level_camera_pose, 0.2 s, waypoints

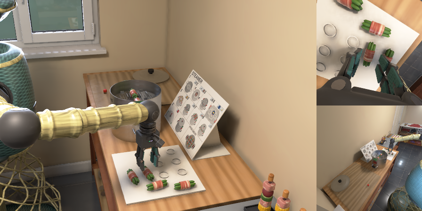R -20 847 1157, 1 100 1, -89 1 -46, 48. Base. Camera 927, 1 45 89, 100 -3 0
R495712539501600501411501454048 B500500500

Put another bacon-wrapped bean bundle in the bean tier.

R495715539501600501411501454048
